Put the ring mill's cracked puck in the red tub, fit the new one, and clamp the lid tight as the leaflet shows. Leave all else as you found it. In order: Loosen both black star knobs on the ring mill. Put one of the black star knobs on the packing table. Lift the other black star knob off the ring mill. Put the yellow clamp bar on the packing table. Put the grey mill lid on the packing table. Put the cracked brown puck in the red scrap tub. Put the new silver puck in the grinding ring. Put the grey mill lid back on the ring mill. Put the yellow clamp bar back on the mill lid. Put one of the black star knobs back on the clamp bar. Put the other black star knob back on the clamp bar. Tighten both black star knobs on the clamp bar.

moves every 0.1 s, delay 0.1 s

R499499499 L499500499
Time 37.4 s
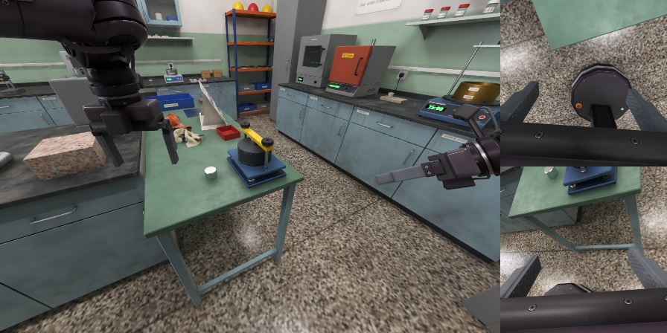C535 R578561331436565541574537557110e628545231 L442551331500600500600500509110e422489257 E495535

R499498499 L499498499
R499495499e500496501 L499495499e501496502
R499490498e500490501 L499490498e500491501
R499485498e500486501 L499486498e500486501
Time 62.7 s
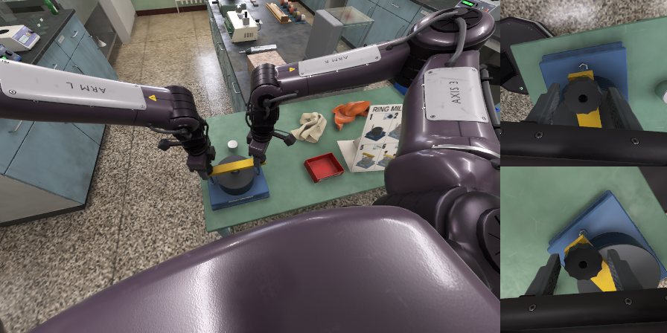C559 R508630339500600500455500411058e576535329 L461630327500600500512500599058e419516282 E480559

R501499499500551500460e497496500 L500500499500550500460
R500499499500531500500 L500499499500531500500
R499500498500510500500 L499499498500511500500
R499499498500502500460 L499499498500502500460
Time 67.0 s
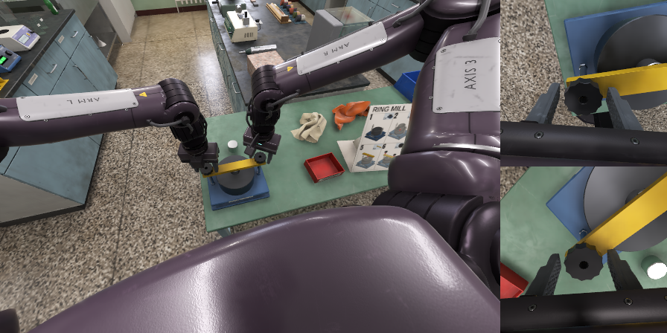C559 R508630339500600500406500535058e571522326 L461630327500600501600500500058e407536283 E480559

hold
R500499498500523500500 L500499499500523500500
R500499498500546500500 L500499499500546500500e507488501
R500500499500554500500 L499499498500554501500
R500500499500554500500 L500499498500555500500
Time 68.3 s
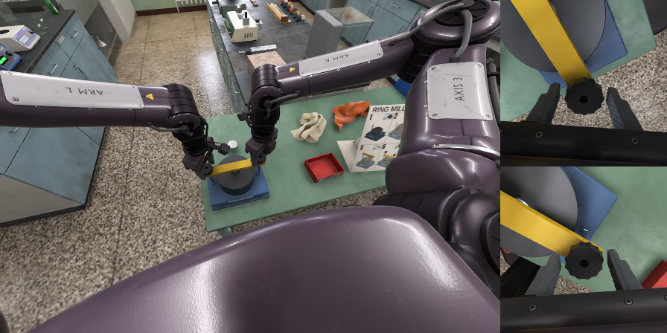C559 R508630339500600500571500570058e576533328 L461630327500600500457500410058e415521283 E480559

R499499498500554500500e499506501 L500499498501555500500e506493499
R499499499500554500500e498502501 L500499498500554500500e503499500
R499499499500554500500e496496501 L499499499500554500500e502500501
R500499498500554500500 L499500499500554500500e500503502
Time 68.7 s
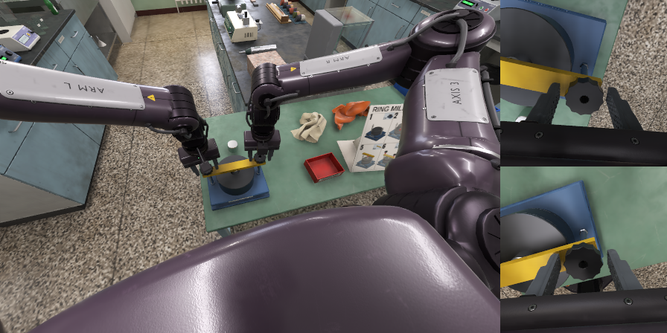C559 R508630339500600500600500494058e576535328 L461630327500600500404500471058e418516282 E480559

R500499498500554499500 L499500499500554500500e501502501
R500500499500555499500e496499501 L499499498500554500500e501500500
R499499499500555500500e496496501 L500499498500554500500e501500501
R499499498500555500500 L500499499501555500500e500501501
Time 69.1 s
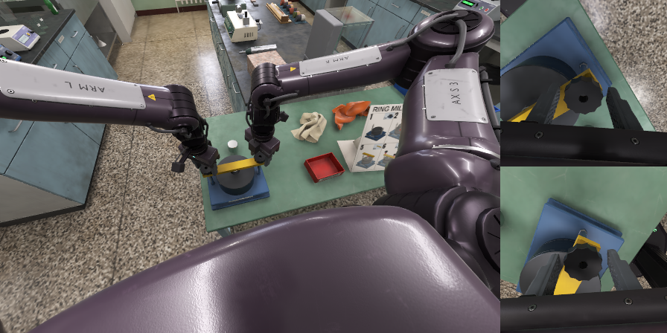C559 R508630339500600500563500422058e576534328 L461630327500600500414500551058e419516282 E480559

R499500498500554500500e498501501 L499500499500555500500e500502501
R500500499500554500500e497497500 L499499499500554500500e500502501
R500498499500555500500 L500499498500554500500e501501501
R499499498500555500460 L500499498500555500460e501501501
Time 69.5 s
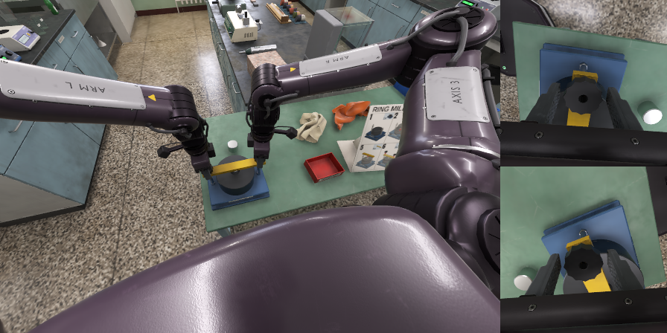C559 R508630339500600500485500401058e576534328 L461630327500600500480500598058e419516282 E480559

R499499498500554500460e497499501 L499500498500555500460
R500499499500551500460 L499500499500551500460
R500499499500532500500e496500501 L500499499500531500460
R500500498500511500460 L500499498500510500460
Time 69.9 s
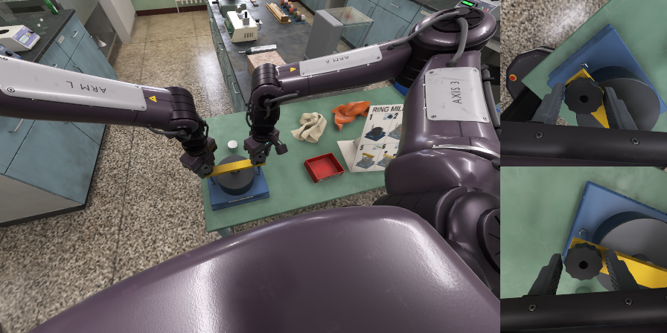C559 R508630339500600500418500443046e577535328 L461630327500600500558500582043e421513282 E480559

R500500498500501500490 L500499498500502499490
R500500498500499500490 L500499498500500500490
R500500498500500500490 L500499498500500500490
hold
